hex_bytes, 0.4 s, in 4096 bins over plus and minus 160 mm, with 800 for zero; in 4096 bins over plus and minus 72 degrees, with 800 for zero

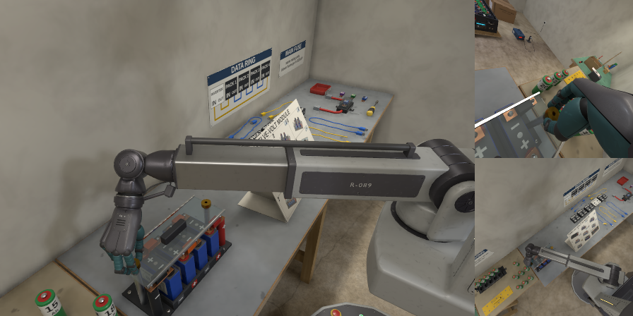R -240 600 466, 1 100 1, -18 1 -98, 21, tips 16 31 122, 23 65 123, 6 67 123, -8 29 64, -17 31 57. Base. Camera 762, 0 55 83, 100 0 0

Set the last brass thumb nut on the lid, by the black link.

7F6804855800800800EE88007BC8117F98127FA8038158048008008008087FF812800800800
